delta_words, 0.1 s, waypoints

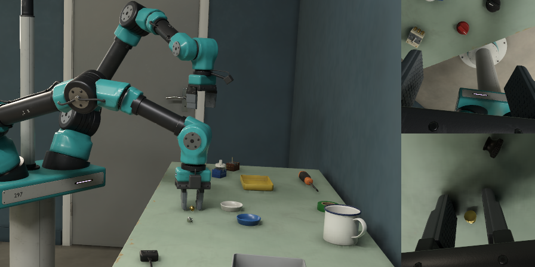R -8 420 1467, -1 100 0, 98 1 17, 32. L 10 168 1845, 0 100 0, -61 0 -79, 94. Camera 434, 1 14 99, 100 -4 0

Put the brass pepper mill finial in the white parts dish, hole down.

R right 0
